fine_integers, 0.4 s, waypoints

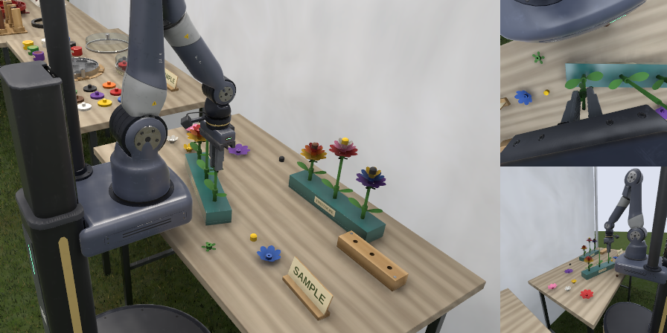R 278 -8 169, 0 1 -100, 2 100 1, 15. Base. Camera -359 -1013 876, 52 69 -51, 82 -57 6
27822,-833,16895,257,31399,85,1509,0,0,0

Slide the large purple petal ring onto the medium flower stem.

27928,-810,16768,256,31333,16,3009,3,0,1
